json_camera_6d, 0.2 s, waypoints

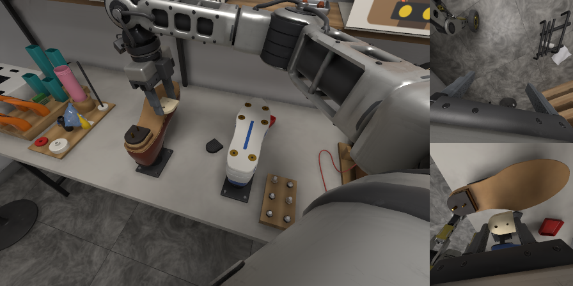R -127 -103 498, 13 67 73, 35 -72 60, 53. L -542 418 156, 0 64 77, -85 40 -33, 110. Base. Head -32 50. Camera 1305, 0 -64 -77
{"right": {"position": [-0.127, -0.103, 0.498], "rotation": [-0.929, -0.180, 0.324, 0.349, -0.720, 0.600], "gripper": 0.053}, "left": {"position": [-0.542, 0.418, 0.156], "rotation": [0.523, 0.656, -0.544, -0.852, 0.402, -0.335], "gripper": 0.110}, "base": [0.000, 0.000, 0.000], "head": [-0.550, 0.879]}

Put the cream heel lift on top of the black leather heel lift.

{"right": {"position": [-0.149, -0.099, 0.503], "rotation": [-0.937, -0.149, 0.316, 0.320, -0.727, 0.607], "gripper": 0.044}, "left": {"position": [-0.542, 0.418, 0.156], "rotation": [0.523, 0.657, -0.543, -0.852, 0.403, -0.334], "gripper": 0.110}, "base": [0.000, 0.000, 0.000], "head": [-0.535, 0.876]}
